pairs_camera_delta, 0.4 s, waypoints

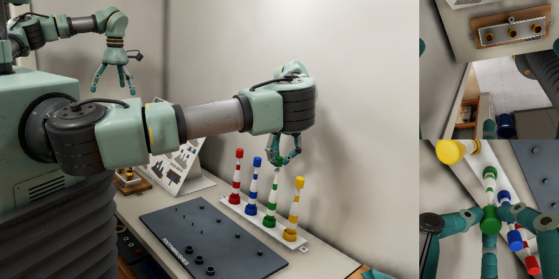R 202 58 946, -6 94 34, -92 -19 35, 18, tips 0 -15 145, 16 9 145, -15 9 146. L -348 -192 1219, -7 94 34, 85 23 -47, 142, tips 0 82 147, 71 -41 147, -71 -41 147. Base. Camera 593, 7 -94 -34

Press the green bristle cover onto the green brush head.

R: position x=-1 y=+24 z=+9 rotation rx=+0.1 ry=+0.1 rz=-0.1 grip=-4 thumb thumb_x=+0 thumb_y=+24 thumb_z=-14 index index_x=-32 index_y=-18 index_z=-24 middle middle_x=+31 middle_y=-17 middle_z=-24 | L: position x=+0 y=+0 z=+0 rotation rx=-0.1 ry=+0.0 rz=+0.0 | base forward=+0 left=+0 turn_left=+0.0
